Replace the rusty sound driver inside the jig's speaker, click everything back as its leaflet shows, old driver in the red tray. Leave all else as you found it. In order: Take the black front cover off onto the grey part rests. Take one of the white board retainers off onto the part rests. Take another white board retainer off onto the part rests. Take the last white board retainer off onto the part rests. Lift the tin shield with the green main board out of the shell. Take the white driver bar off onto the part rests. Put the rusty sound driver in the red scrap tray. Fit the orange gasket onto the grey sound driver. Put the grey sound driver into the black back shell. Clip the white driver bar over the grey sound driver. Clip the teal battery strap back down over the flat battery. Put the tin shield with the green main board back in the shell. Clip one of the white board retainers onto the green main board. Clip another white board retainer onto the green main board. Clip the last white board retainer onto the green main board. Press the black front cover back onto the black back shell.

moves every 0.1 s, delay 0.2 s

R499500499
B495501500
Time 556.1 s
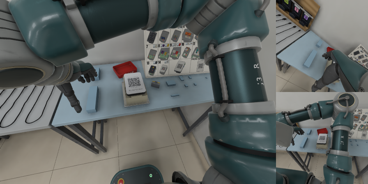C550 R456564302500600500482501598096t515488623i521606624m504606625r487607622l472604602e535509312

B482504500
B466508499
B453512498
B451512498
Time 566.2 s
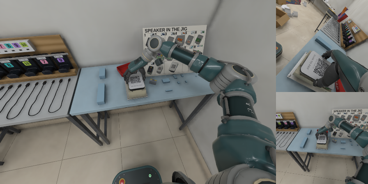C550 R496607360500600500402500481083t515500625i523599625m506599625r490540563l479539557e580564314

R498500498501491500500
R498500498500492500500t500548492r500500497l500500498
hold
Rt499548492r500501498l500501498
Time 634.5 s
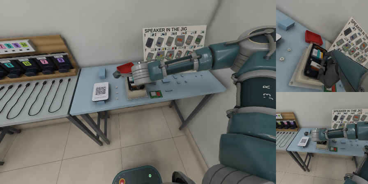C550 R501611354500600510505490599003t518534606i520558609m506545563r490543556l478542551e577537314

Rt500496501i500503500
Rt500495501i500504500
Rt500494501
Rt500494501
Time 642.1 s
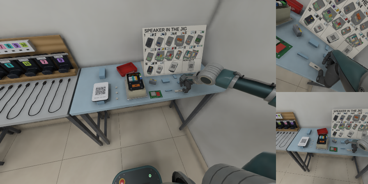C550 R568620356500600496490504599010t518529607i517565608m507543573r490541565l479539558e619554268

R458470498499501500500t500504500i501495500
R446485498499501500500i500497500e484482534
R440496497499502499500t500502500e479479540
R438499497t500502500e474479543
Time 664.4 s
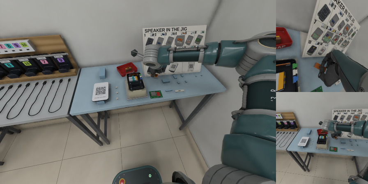C550 R525608372502600503552496585000t518540607i520553607m506544570r490540562l479539556e583538311

Rm500500497l500500498
Rm500500497r500501498l500501498
Ri502490494m500500497
Rm500501498r499501499l500501499
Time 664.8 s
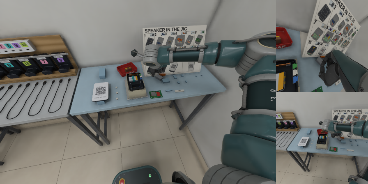C550 R525608372502600503552496585000t517542605i520551607m506544566r491540559l479540553e583538311

Rr499501499l500501499
Rt502510494i502491495m500501500l500501500
Rt502503497i501498498m500500502r500500503l500500502
Rt501495500i500506501m500499507r500499504l500499504
Rt500492501i499509502m500499506r500499508l501498506
Rt500493501i499508502m500500506
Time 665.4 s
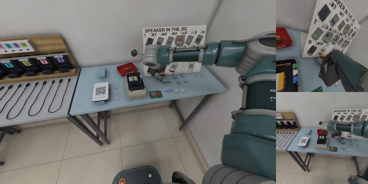C550 R525608372502600503552496585000t517542606i519552607m506545563r490541557l478541552e583538311

Ri499504501m500500506l500499504
R500502499t500499500r500500502l500500502
R500507499
R500512499
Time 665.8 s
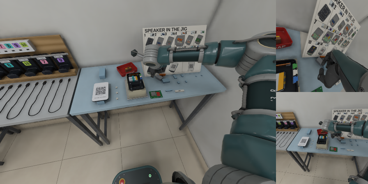C550 R525608372502600503552496585003t517534606i519560608m506544571r490540565l479539558e583538311

R499513499
R499510499
R499505499t500501500
hold
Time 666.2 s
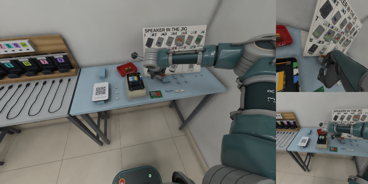C550 R525612372502600503552497585002t517534606i518560608m506544574r490540566l479539559e582540312

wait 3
Rt500499502i499501502
Rt501492509i498510511
Rt500479517i496527517
Rt501464516i497539513
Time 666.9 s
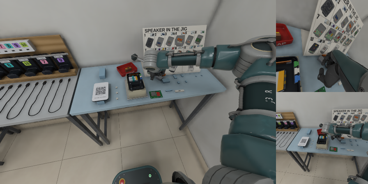C550 R525613372502600503552496585002t517535606i518560609m506544574r490540566l479539559e582541312

Rt498464509i499533504
Rt498473501i501519498
Rt497486498
hold
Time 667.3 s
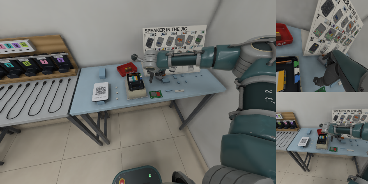C550 R525613372502600503552496585055t518502625i514599625m506544574r490540566l479539559e582541312

hold
R510499505500506501500t500507501i500495501
R520499512499512501500t500511501i500489501
R527500517498516502500t500515501i500489501e500501500
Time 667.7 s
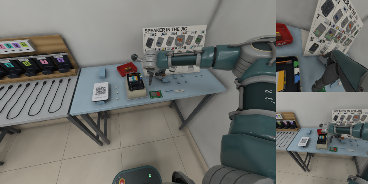C550 R525613372502600503552496585071t515488623i515606624m506544574r490540566l479539559e582541312

R525500516498516502500t500513500i500488500
R522499513499514501500t500512500i500487500
R517499509500511500500t500513500i500487500
R509499505500506500500t500513500i500487500
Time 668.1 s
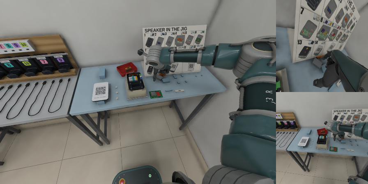C550 R534613378500600500567500574050t515503624i515593625m506544574r490540566l479539559e583541312

Rt500512499i500490500m500500499r500500499
R499499500t500499500i500499500m499500500r500500501
Rt500501500i500498500r500500501
Rt501511499i501486498m500500499r500500499l500500499
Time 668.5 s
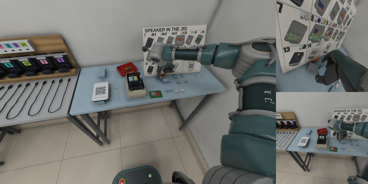C550 R539613380499600500574500567027t515518624i515577625m506544574r490540566l479539559e582542312

Rt500501500i500498500m501500500r500500499l501500500
Rt500508499i500493499
Rt499495501i499507501m500500501r500500501l500500501
hold
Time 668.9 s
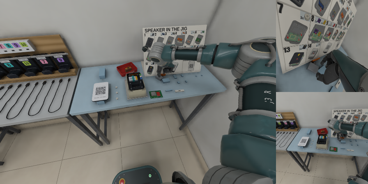C550 R539613381500600500574500567017t516524624i516568624m506543573r490540565l479539559e582542312

hold
R499509499500498500500
R498517500500496500500
R499521500
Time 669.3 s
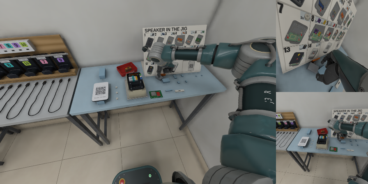C550 R539613381500600500574500567024t515520625i515574625m506543574r490540566l478539560e582542312

R499516500
R499511499
R499507499
R499504499
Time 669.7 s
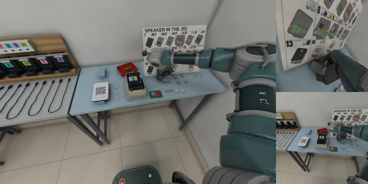C550 R539620381500600500572500570025t514520625i515575625m506543574r490540566l478539560e582545312

hold
hold
Rt501505500i500497500
Rt501508500i500495500
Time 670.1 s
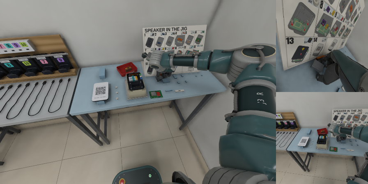C550 R538622381500600500572500570025t514520625i515575625m506543574r490540566l478539560e582547313

Ri500495500
Rt500506500i500495500
R499499499500499499500t500505500i500495500
Rt500505500i500495500
Rt500504499i500496499r500500499
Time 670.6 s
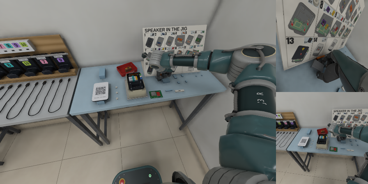C550 R538622381500600500572500570015t515527625i515570625m506543574r490540566l478539560e582547313

Rt500509497i501491498m500500497r500500497l501500498
Rt501514495i502486496
Ri502486496m500500497r500500497l501500497
Rt501515496i502484496m500500497r500500497l501500497
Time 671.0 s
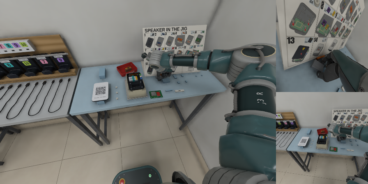C550 R538622381500600500571500570013t515529625i515569626m506543574r490540565l478539559e582547313

R499498499i502485496m500500497r500500497
R499497499m500500497r500500497l500500498
Rm500500497r500500497l500500498
hold
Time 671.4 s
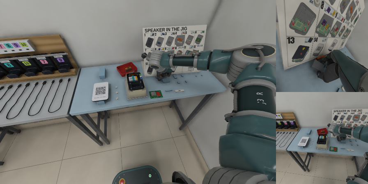C550 R538622381500600500571500570012t515529624i515568625m506544570r490540562l479539556e582547313

R500499499m500500497r500501497l500501498
hold
Rm500500497l500501498
R496498497
R491497493m500501498r500501499l500501499e496497502
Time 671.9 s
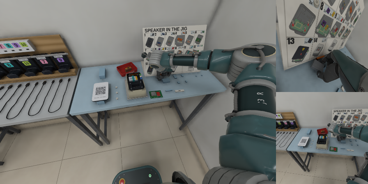C550 R538622381500600500571500570012t515529624i515568625m506544565r490541558l479540553e582546313

R488496490500497500500e499496500
R489497489500491500500e504496497
R493498489500486500500r499501499e511498493
R496499489500483500500e514498491
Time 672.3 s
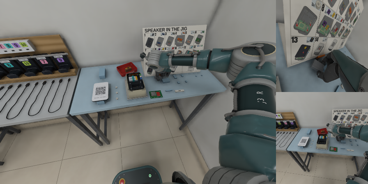C550 R536621379500600500570500571012t515529624i515568625m506544563r490541557l478541551e581545313

R497499488500482500500
R497499488500481500500
R497499488501481500500
R497499489501481500500
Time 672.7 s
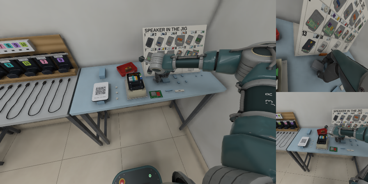C550 R534621375500600500553500585012t515529624i515568625m506545563r490542556l478541551e586544310

R497499489500481500500
R496499488500481500500
R497499489500482500500e515499487
R497499490500482500500e513499488
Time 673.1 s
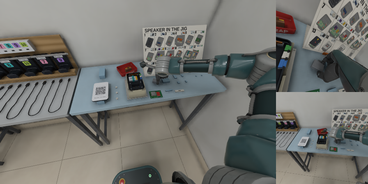C550 R533621371500600500529500596012t515529624i515568625m506545563r490542556l478541551e593545305

R498501493500486500500e510501491
R498504494500492500500e506503495
R499505496e501501499
Re500502500
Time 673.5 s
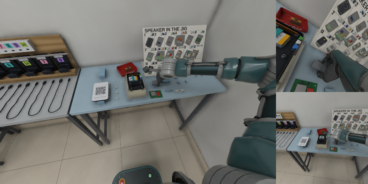C550 R532621367500600500505500600012t515529624i515568625m506545563r490542556l478541551e598545301

R499500499
hold
hold
Rt501507498i501492498
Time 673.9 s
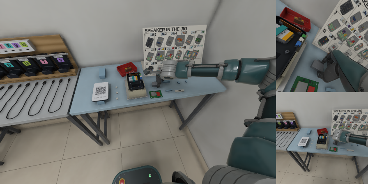C550 R532622367500600500503500600012t515529624i515568625m506545563r490542556l478541551e598545300

Rt500499500i500499500
Ri500501500
Rt500499500i500502500
Rt500499500i500502500
Rt500498500i500503500
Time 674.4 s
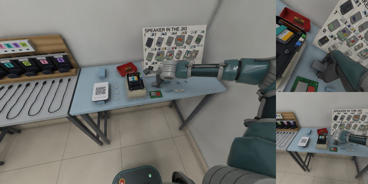C550 R532622367500600500503500600015t515527625i515569626m506545563r490542556l478541551e598545301

Rt500491500i500507500m500499504r500500503l500499502
Ri500506500m500498507r500499504l501498505
Ri500503500m500499509r500498508l500499504
hold
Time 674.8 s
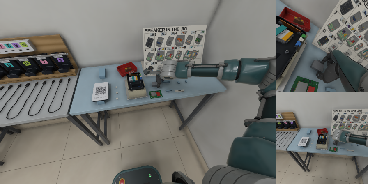C550 R531622367500600500503500600019t515525625i515573626m506544563r490542556l478541552e598545301

Ri500499500m500501504l500500502
Rr500500502
R499495499t500495500i500504500m500500502r500500502
R499485499t500491500i500509500l501500502
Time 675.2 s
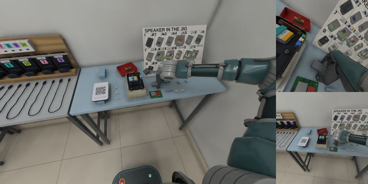C550 R531622367500600500503500600026t515518625i515576626m506543572r490540564l478540556e598545301

R498481499500496501500t500491500
R498485499500489501500
R498494499499482501500l500500501
R499497500499480501500l500499501
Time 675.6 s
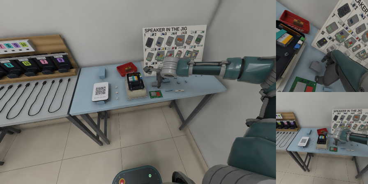C550 R531618367500600500502500600037t515511625i515583626m506543574r490540566l479540558e599544299

R498497500499479501500e507498492
R498497500499479502500
R498497499499479502500
R499498499498480501500
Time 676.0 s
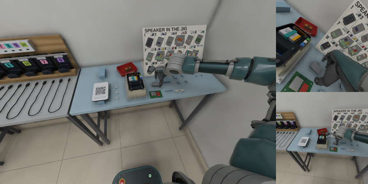C550 R531616367499600498476501597041t515508625i515585626m506543574r490540566l478539559e602544296

R498497500499480501500
R497497500499479501500
R497498499499479502500
R498498499499479502500
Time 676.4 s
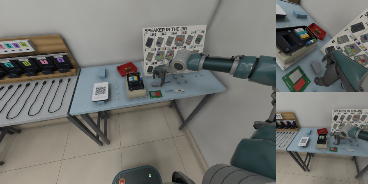C550 R530615367497600495450503587041t515508625i515585626m506543574r490540566l478539559e603544295

R498498499499479501500
R498497500499479501500
R497498499499479501500
R497498499499479501500e492507510
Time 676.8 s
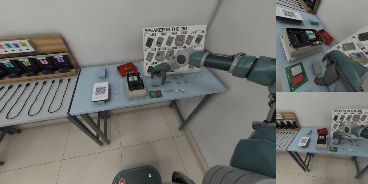C550 R529615367497600493427503569041t515508625i515585626m506543574r490540566l478539559e603547295

R497498499498479501500
R497497500498480501500
R498498499499480501500
R498498499499479502500
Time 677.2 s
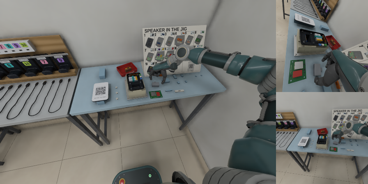C550 R529614367497599490411502545041t515508625i515585626m506543574r490540566l478539559e600550299

R498498499499479502500
R497498500499479501500e482503516
R497498499499484500500
R498498499499491500500
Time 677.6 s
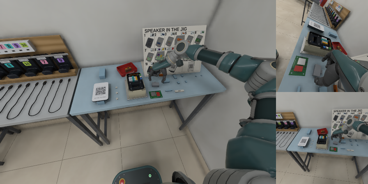C550 R528614367498599487402500518041t515508625i515585626m506543574r490540566l478539559e595553303

hold
hold
hold
hold
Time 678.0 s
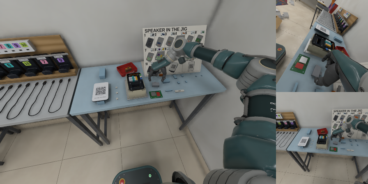C550 R528613367499599486400500503041t515508625i515585626m506543574r490540566l478539559e592553307

R500505500494500501500
R500509502487500501500
R501513503482499502500
R500512503483499502500
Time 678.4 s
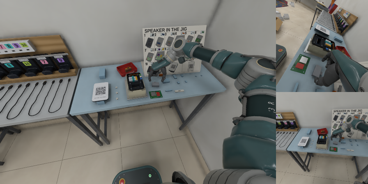C550 R528614367499598481400499503041t515508625i515585626m506543574r490540566l478539559e591553308

R500513501486499502500
R500514500491500501500
R500513499496500500500
R500511499
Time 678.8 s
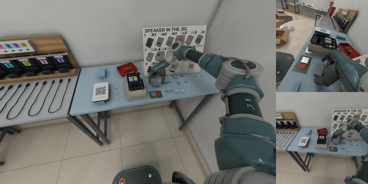C550 R528619368496592460400497503041t515508625i515585626m506543574r490540566l478539559e581559314

hold
hold
hold
Rt500505500i500496500
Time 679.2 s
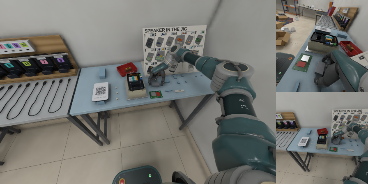C550 R528623368496591458400497503041t515508624i515585626m506543574r490540566l478539559e578562315

hold
R499500498i500496500
Rt499504500i500495500
Ri500495500
Rt499504500i500495500
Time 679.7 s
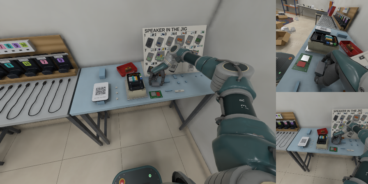C550 R528623368497591458400498503036t516511625i515581626m506543574r490540566l478539559e578562315

Rt499504500i500495500
Rt499504500i500494500
Rt499504500i500494500
Rt499505500i500497500
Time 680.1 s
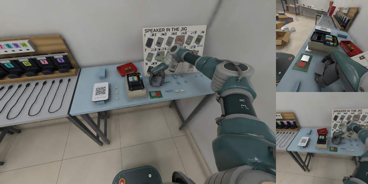C550 R528623368497591458400498503031t516514625i515575626m506543574r490540566l478539559e578562315

Rt500507499i501494499m500500499
Rt500513498i501488497m500500497r500500497l501501498
Rt500519497i502482496
Rt500516497i502485496m500500497l501501497
Rt500518497i502484496m500500497r500500497l501500498
Rm500500497l501500498
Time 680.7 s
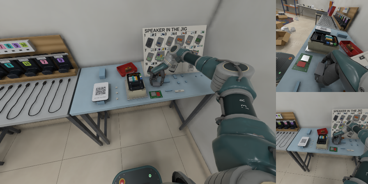C550 R528623368497591458400498503027t516515624i515571625m507543572r490540564l479540558e578562315

Rt500512499i501490498m500500497r500500497l500500498
Rt499510499i501491498m500500497r500500497l500500498
Rt500508499i501494499m500500497l500500498
Rm500500497r500501497l500501498
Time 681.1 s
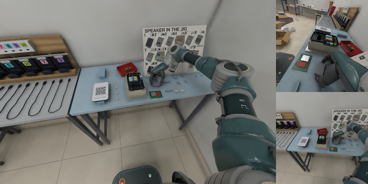C550 R528623368497591458400498503027t516515624i515571625m507543568r490540561l479540555e578562315

R500498499l500501498
R500496499i501492498m500501498
R499493498506500500500t500510499i501490498r500501499l500501498e509492496
R498492496512500500500t500512498i501488497
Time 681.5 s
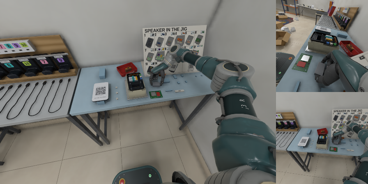C550 R529623368497591458400498503027t516515624i515572625m507544565r490541558l478541552e578562315

R499491495517500500500t500514498i501487497m500501499r500501499
R499493495519500500500t500516498i502485497r500501499
R499495496519500500500t501518497i503484496
R498496496519500499500r500501499
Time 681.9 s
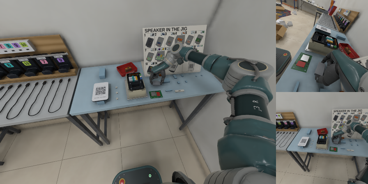C550 R528620368497596474400497502028t516516624i515571625m507545563r490542557l478542551e585558311

R499498496519500499500t501514498i502486497e522494483
R499499495520500500500t501516497i501484496e520495482
R499499496520500500500t501517497
R498500495519500500500
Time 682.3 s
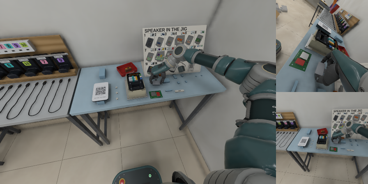C550 R528620367498600500400498501028t515516624i516571625m507545563r490542556l478542551e595556304

R498499496519500500500
R499501495519500500500
R499501496519500500500
R499501496519500499500
